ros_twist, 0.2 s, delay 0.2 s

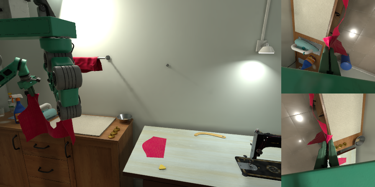R 211 -67 1126, 27 0 -96, 96 1 27, 6. L 210 175 1127, 27 0 -96, -96 0 -27, 2. Base. Camera -743 -832 1448, 94 22 -25, 22 -97 -1

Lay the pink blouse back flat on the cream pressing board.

right_twist: {linear: {x: -0.002, y: -0.016, z: -0.037}, angular: {x: 0.02, y: 0.04, z: -0.04}}
right_gripper: {position: 0.005}
left_twist: {linear: {x: -0.001, y: 0.007, z: -0.045}, angular: {x: -0.02, y: 0.06, z: 0.04}}
left_gripper: {position: 0.004}
cmd_vel: {linear: {x: 0.000, y: 0.000}, angular: {z: 0.00}}
